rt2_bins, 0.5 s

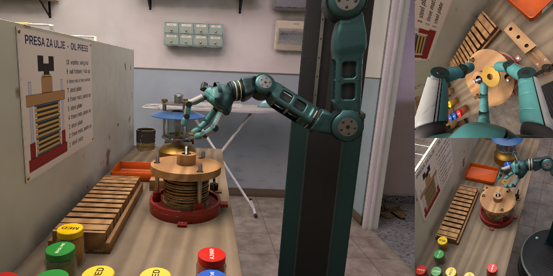R 195 -386 195, 30 -59 -75, -36 66 -66, 45, tips 0 -29 152, 27 16 152, -28 16 152. Base. Camera 1172 -85 374, -95 -25 -20, -26 96 4

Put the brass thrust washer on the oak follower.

0 177 127 119 133 130 149 203 128 128 128 128 128 128 128 128 128 128 128 128
